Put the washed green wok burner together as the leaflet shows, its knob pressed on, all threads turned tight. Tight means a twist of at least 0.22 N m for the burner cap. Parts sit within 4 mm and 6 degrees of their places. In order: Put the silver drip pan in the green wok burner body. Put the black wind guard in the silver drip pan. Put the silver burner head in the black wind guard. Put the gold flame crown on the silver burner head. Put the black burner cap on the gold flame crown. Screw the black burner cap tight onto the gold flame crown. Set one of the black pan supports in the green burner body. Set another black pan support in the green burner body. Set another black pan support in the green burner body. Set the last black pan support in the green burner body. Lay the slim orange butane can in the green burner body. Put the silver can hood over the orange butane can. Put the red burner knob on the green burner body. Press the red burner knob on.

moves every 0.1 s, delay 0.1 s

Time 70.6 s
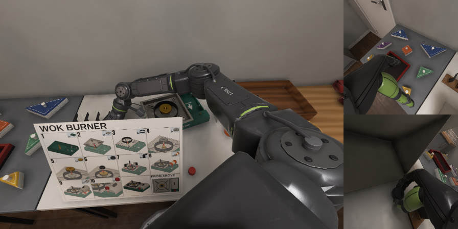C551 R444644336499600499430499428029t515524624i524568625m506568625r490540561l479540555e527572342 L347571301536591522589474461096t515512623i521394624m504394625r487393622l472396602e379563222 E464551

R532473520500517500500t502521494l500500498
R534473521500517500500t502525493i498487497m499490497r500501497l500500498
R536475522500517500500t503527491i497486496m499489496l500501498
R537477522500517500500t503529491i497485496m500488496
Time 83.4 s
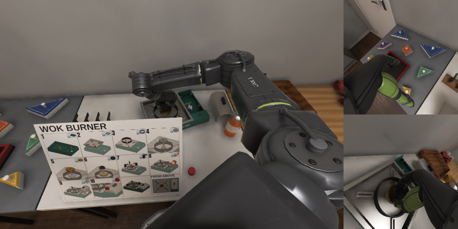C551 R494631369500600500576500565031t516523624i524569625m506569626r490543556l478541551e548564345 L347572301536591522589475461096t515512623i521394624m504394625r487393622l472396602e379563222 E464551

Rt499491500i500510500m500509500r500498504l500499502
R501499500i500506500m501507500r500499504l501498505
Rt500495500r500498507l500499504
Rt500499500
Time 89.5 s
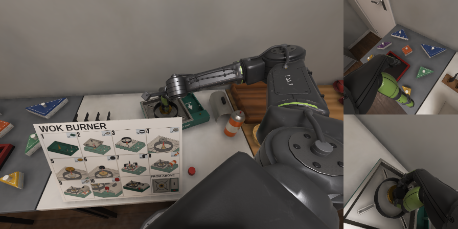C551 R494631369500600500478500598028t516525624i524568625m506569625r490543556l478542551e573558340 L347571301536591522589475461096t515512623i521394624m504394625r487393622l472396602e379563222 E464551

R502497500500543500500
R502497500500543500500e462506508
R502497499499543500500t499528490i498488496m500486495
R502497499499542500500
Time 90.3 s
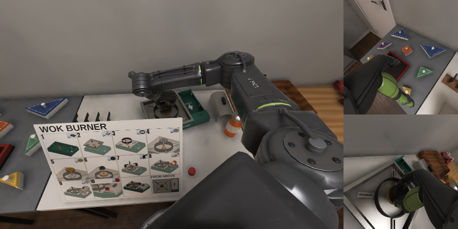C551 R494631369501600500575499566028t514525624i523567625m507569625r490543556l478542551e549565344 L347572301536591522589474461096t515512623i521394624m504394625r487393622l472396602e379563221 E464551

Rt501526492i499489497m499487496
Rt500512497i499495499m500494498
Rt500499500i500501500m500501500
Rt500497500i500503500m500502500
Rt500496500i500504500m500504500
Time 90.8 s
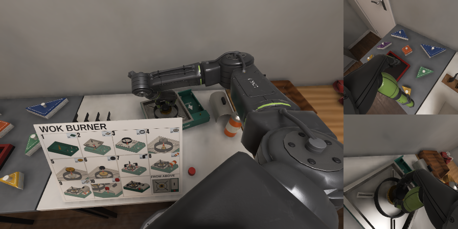C551 R494631369501600500576499565032t515523624i524569625m507571626r490543556l478542551e548565345 L347572301536591522589474461096t515512623i521394624m504394625r487393622l472396602e379564221 E464551

Rt500491500i499510500m500509500r500498502l500499501
Rt500491500i499510500r500499504l500500503
Rt500495500i500505500m499504500l500499504
Rt500499500r500499506l501498506
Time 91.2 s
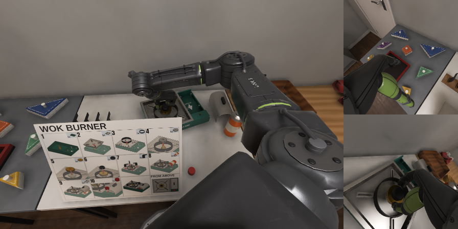C551 R494631369501600500575499566050t515514624i523579625m507579626r490541559l478541553e548565345 L347572301536591522589475461096t515512623i521394624m504394625r487393622l472396602e379564222 E464551

R501499499500485500500t500501500
R501499499500465500500t500501500r500499505l500500502e523490499
R502498499500454500500r500500502l500500502
R502499498500451500500r500500502
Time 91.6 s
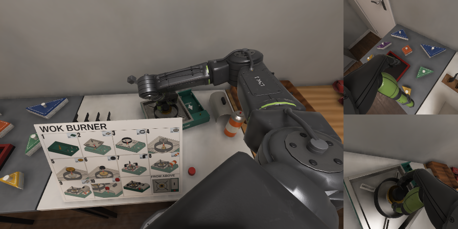C551 R494631369501600500549500587049t515515624i524578625m506579626r490540565l478540558e553563345 L347572301536591522589474461096t515512623i521394624m504394625r487393622l472396602e379564222 E464551

R501499498500451500500e541490491
R501499499500451500500
R501499499501451500500
R501499499501451500500e532489487
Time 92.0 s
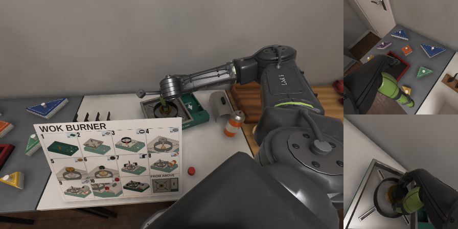C551 R494631369501600500478500598049t515515624i524578625m506579626r490540566l478539559e570558341 L346572301536591522589475461096t515512623i521394624m504394625r487393622l472396602e378564222 E464551

R501499499500454500500
R501499499500460500500
R501499499500465501500e507489497
R500498500500469501500
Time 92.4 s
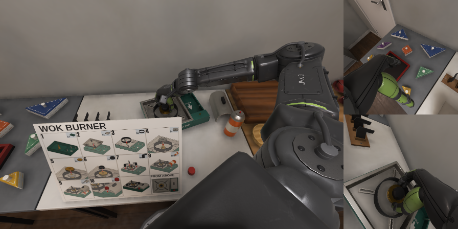C551 R494631368501600501423501564049t515515624i524578625m506579626r490540566l478539559e581554336 L346571301536591522589475461096t515512623i521394624m504394625r487393622l472396602e378563222 E464551

R501498501500472500500
R501499500500473500500
R500499499501474500500
R500499499501472500500e495512502
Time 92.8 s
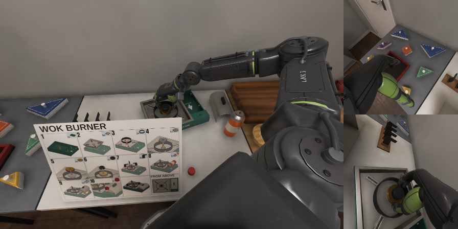C551 R494631369500600501404500527049t515515624i524578625m506579626r490540566l478539559e581551336 L346572301536591522589475461096t515512623i521394624m504394625r487393622l472396602e378563222 E464551

R500499499500468499500e492520503
R501499498500465500500
R501498498500459500500
R500499498500454500500
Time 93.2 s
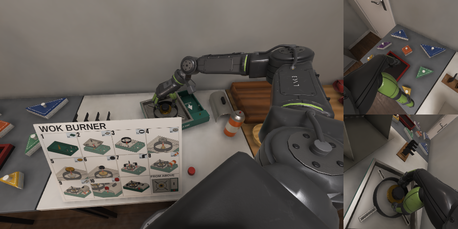C551 R494631369500600501402500479049t515515624i524578625m506579626r490540566l478539559e578557338 L346571301536591522589475461096t515512623i521394624m504394625r487393622l472396602e378563222 E464551

R499499499500451500500
R500499499500452500500
R501498498500469500500
R501498498501488499500
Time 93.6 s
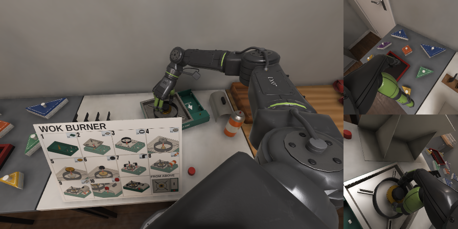C551 R494630368498600500438499422049t515515624i524578625m506579626r490540566l478539559e563562343 L347572301536591522589475461096t515512623i521394624m504394625r487393622l472396602e379563222 E464551

R502499499
Rt500505500i500496500m500495500
Ri500495500
Rt500505500m500494500
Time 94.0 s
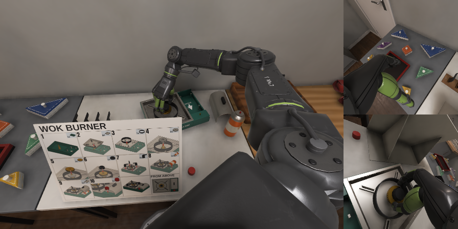C551 R494630368499600500442500419044t515517624i524576625m506576626r490540566l478539559e560562344 L346571301536591522589475461096t515512623i521394624m504394625r487393622l472396602e378563222 E464551

Rt500504500i500496500m500494500
Rt500504500i500496500m500494500
Rt500504500i500496500m500494500
Rt500504500i500496500m500500499
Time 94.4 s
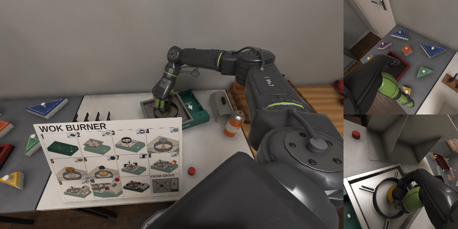C551 R494631368500600500442500419033t515522625i524570625m506570626r490540566l478539559e560562344 L347571301536591522589475461096t515512623i521394624m504394625r487393622l472396602e379563222 E464551

Rt500499500i500496500
Rt500504499i500499500m500496499
Rt501516496i499494498m500489497r500500498l501500499
Rt502523494i499491498m500486496r500500497l501500497
Ri499491498
Rt502522494i499491498m500487496r500500497l501500497
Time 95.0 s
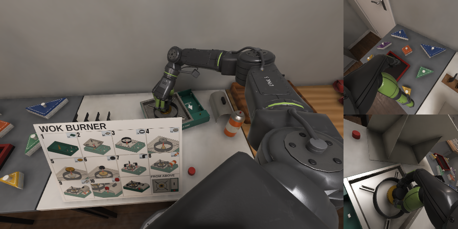C551 R494631368500600501442500419029t515524624i524568625m506569626r490540564l479539557e560562343 L347572301536591522589475461096t515512623i521394624m504394625r487393622l472396602e379563222 E464551

Ri498491497r500500497l501500498
Rt502523493i498490497m499486495l500500498
Rr500500497l500500498
Rl500500498
Rr499500497l500501498
